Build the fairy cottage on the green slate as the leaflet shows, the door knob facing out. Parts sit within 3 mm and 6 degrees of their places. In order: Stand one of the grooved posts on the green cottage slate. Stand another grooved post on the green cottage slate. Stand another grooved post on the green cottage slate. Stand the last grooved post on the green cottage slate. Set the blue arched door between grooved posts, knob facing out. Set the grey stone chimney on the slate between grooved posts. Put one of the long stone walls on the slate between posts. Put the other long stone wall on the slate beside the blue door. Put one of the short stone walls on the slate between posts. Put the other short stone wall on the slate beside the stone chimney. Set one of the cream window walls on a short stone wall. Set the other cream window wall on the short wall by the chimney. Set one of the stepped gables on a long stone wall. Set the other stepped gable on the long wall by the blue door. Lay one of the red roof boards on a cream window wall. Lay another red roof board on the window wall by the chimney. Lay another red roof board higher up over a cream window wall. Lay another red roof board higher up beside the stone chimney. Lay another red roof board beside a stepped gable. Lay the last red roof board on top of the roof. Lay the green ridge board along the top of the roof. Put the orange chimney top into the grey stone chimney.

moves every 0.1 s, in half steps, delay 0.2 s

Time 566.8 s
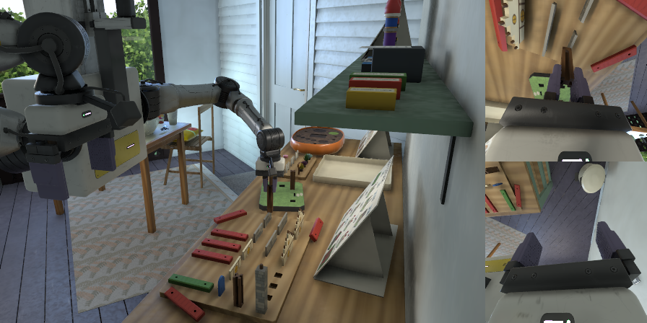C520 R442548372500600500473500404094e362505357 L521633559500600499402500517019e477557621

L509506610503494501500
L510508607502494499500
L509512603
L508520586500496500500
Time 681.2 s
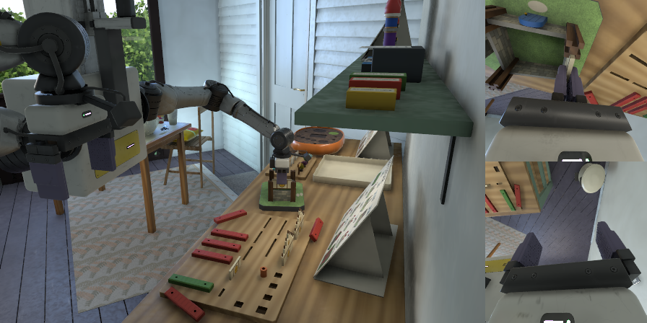C520 R442548372500600500473500404094e362505357 L536646597500600500489500401005e469562626

L500506500
hold
hold
L500502500500500500511
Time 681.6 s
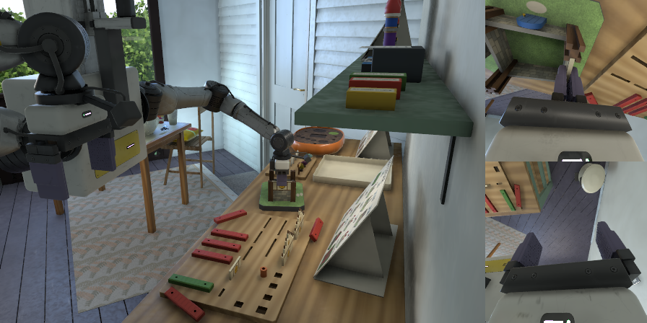C520 R442548372500600500473500404094e362505357 L536648597500600500489500401005e469563626

hold
hold
hold
hold
hold
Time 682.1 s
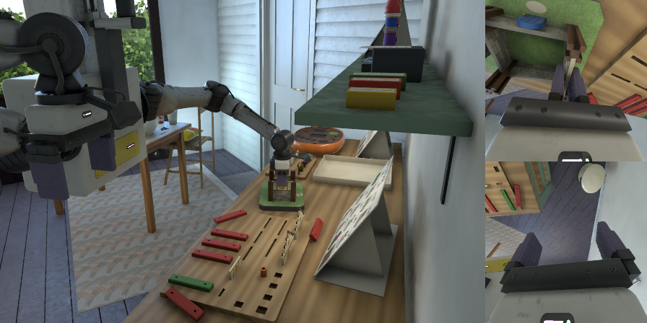C520 R442548372500600500473500404094e362505357 L536648597500600500489500401016e469563626

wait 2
L500490500
L500478500
L500460500
L498448494500504500512
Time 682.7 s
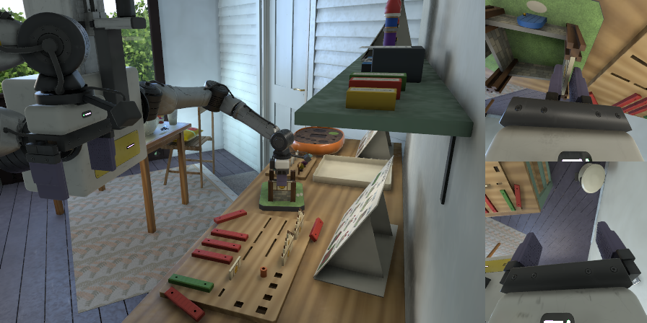C520 R442548372500600500473500404094e362505357 L535645597500600500489500401016e469562626

L493460478500510500500
L484484458500518500500
L476500439500526500500
L472506430500532500500e516498492
